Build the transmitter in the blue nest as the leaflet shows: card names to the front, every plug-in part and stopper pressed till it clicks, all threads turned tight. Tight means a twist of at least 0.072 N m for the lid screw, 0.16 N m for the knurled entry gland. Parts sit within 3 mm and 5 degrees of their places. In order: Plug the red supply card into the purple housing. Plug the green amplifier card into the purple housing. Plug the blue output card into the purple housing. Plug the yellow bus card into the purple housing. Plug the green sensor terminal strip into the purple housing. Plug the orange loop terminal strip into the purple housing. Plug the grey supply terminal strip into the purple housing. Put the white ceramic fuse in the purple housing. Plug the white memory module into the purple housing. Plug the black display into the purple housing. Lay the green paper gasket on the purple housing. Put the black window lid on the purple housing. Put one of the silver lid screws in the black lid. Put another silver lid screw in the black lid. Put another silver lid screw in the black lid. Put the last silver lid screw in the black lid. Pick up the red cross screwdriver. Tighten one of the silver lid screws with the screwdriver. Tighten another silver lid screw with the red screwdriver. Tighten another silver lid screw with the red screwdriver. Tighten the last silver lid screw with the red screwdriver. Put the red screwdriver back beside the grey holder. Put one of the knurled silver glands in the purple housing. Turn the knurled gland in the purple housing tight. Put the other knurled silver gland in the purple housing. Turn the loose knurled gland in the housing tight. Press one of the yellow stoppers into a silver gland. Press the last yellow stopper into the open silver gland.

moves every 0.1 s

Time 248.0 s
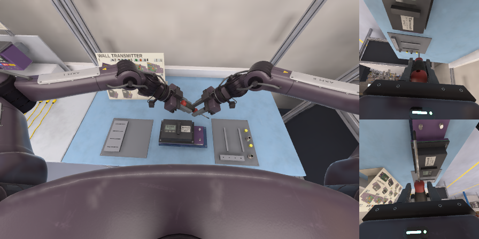C560 R517623333433575500499499400048e618552283 L514617333574567499501500600033e397554297 E500560

hold
hold
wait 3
R509489499
R519478499
R530472499
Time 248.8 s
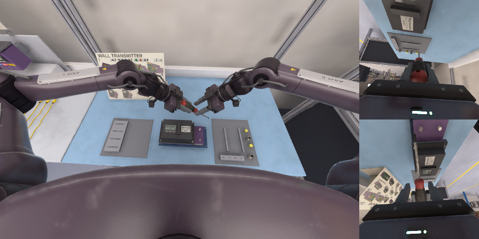C561 R521618333433575500499499400048e620550280 L514617333574567499501500600033e397554297 E500560

R538473498
R545481498
R550490499 L499498499499499500500
R552497499 L493496501496496503500
R552500499 L486493502493492506500e499487500
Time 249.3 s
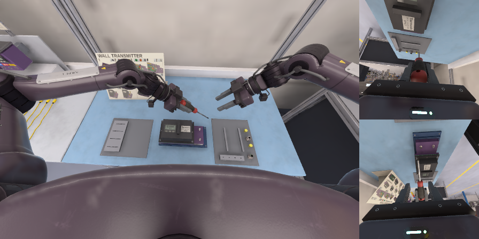C560 R546610333433574500499500400048e627548265 L512616333573569499498503600033e397553297 E500560

R551502499 L479490502489488510500
R551502498 L472488502485483514500
R548502498 L468487503483479516500
R543502499 L467487504483476517500
R535502499 L466488505484474518500
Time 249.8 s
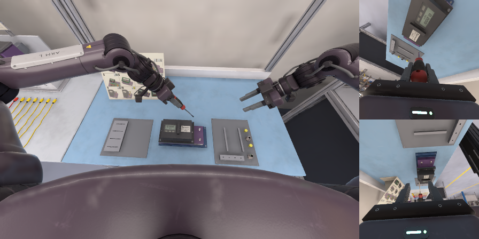C560 R574611333433574500499500400048e630548258 L498610336553585500461524589033e397543297 E500560

R524501499 L466489505486473518500
R512500499 L467490504488472518500e515478506
Re499496504 L468491503490472519500e518469505
L469494503492471519500e521463503
R499498499 L471499503494471517500e523464502
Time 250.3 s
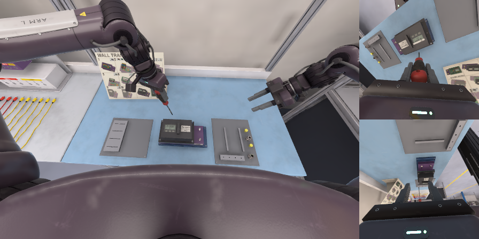C560 R581610333433574500499500400048e630547257 L481605338521598500415518550033e404528299 E500560

L478507501497475515500e524472503
L485515500499480513500e523485507
L494520498499486509500e519500511
L501521497499492504500e514508511
L503519496500497501500
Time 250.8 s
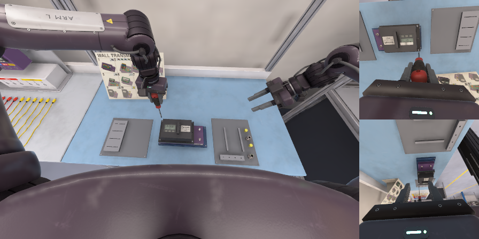C560 R580611333433574500499499400048e629547257 L475613339500600500402500518033e413522302 E500560

L501514496
L500507497
L499501498500500500500
hold
hold
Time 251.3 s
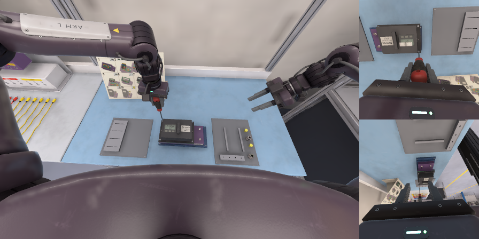C560 R581611333433575500499499400048e630547257 L476617338500600500401500517033e414524303 E500560

hold
hold
R498499499
R497499499
hold
L499499499
